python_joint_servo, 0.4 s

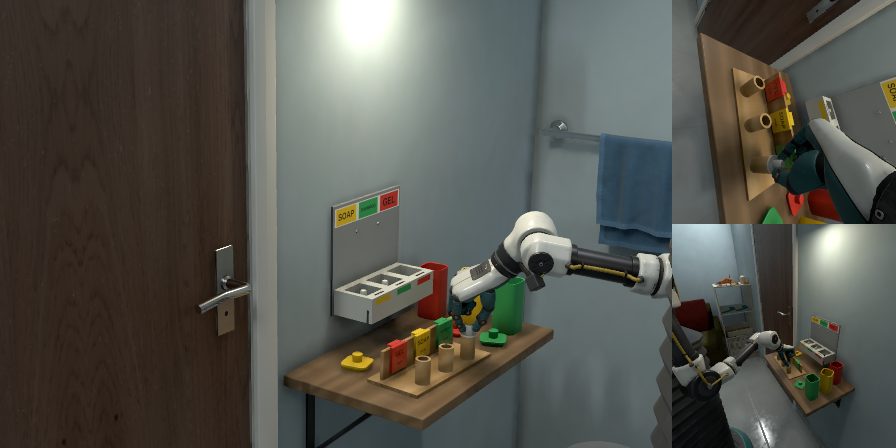R joints -3 14 104 1 -62 -10, 436 -348 73, 5 -33 -94, 99 16 0, 3, tips 15 32 124, 16 57 125, 7 43 73, -10 40 65, -21 39 59. Torso joints 452. Base. Camera 523 1442 753, 9 -96 -26, -100 -9 1
arm.servo_j([-0.058, 0.247, 1.821, 0.009, -1.079, -0.172])
arm.gripper.move(0.003)
arm.move_thumb(0.015, 0.032, 0.124)
arm.move_index(0.016, 0.057, 0.125)
arm.move_middle(0.007, 0.043, 0.073)
arm.move_ring(-0.010, 0.040, 0.065)
arm.move_little(-0.021, 0.039, 0.059)
torso.move(0.452)
base.move(0.000, 0.000, 0.000)

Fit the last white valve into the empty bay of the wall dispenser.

arm.servo_j([-0.046, 0.276, 1.914, 0.034, -1.182, -0.163])
arm.gripper.move(0.000)
arm.move_thumb(0.017, 0.047, 0.119)
arm.move_index(0.018, 0.044, 0.120)
arm.move_middle(0.007, 0.043, 0.068)
arm.move_ring(-0.010, 0.040, 0.060)
arm.move_little(-0.020, 0.040, 0.055)
